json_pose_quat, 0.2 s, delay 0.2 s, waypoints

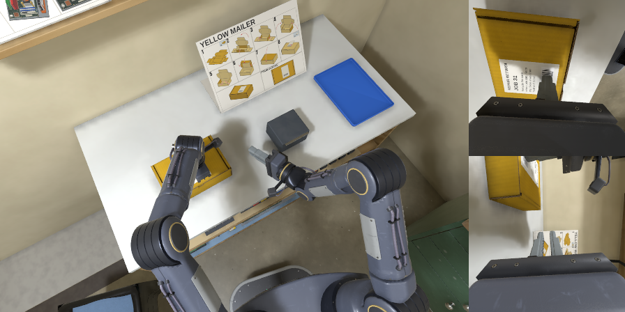R 600 -30 131, 82 54 -17, 14 10 98, 12. L 600 166 87, 3 1 -100, -97 -23 -3, 0. Base. Camera 202 128 1078, 39 -9 -92, -30 -95 -3
{"right": {"position": [0.600, -0.030, 0.131], "rotation": [0.306, 0.364, 0.675, 0.565], "gripper": 0.012}, "left": {"position": [0.600, 0.166, 0.087], "rotation": [0.013, -0.784, 0.620, -0.011], "gripper": 0.000}, "base": [0.000, 0.000, 0.000]}

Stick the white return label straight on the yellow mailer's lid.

{"right": {"position": [0.600, -0.030, 0.132]}, "left": {"position": [0.601, 0.165, 0.084], "rotation": [0.015, -0.784, 0.621, -0.011]}, "base": [-0.001, -0.001, 0.000]}
